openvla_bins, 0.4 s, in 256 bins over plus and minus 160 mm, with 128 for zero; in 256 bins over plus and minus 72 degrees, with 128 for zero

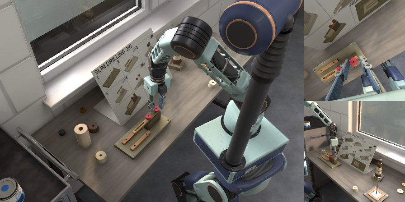R 22 27 1377, 0 67 74, 84 -40 37, 37. Base. Camera 1135, 0 -68 -73

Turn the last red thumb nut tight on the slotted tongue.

128 129 127 127 109 107 68 128 128 128
